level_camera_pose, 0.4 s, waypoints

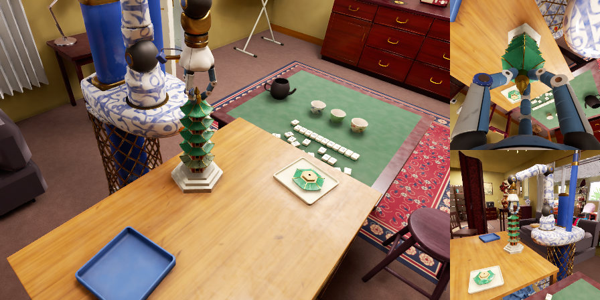R -56 438 752, 0 100 0, 34 0 94, 18, tips 0 -22 146, 13 6 146, -12 9 146. Base. Camera 757, 3 64 76, 100 -5 0
R486609438500600500534500594018t500500500i500500500m500500500 B500500500

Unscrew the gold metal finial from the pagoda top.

R485609438500600500469500595003t500511496i494494496m509489493
